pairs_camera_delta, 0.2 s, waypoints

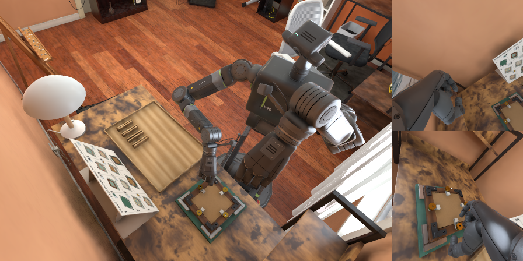R 63 220 1128, -8 59 80, -2 80 -60, 32, tips 16 15 109, 16 79 109, 7 44 74, -10 41 66, -21 39 60. L 129 106 586, -8 59 80, 75 -50 44, 6, tips 17 -32 106, 18 -62 108, 6 -43 74, -10 -41 66, -22 -39 59. Base. Camera 1145, 8 -59 -81

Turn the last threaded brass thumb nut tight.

R: position x=-33 y=-20 z=+1 rotation rx=-0.5 ry=+5.7 rz=+8.2 grip=-1 thumb thumb_x=+0 thumb_y=+0 thumb_z=+0 index index_x=+0 index_y=+0 index_z=+0 middle middle_x=+0 middle_y=+0 middle_z=+0 ring ring_x=+0 ring_y=+0 ring_z=+0 little little_x=+0 little_y=+0 little_z=+0 | L: position x=+0 y=+0 z=+0 grip=-1 thumb thumb_x=+0 thumb_y=+0 thumb_z=+1 index index_x=+0 index_y=+0 index_z=+0 middle middle_x=+0 middle_y=+0 middle_z=+0 ring ring_x=+0 ring_y=+0 ring_z=+0 little little_x=+0 little_y=+0 little_z=+0 | base forward=+0 left=+0 turn_left=+0.0
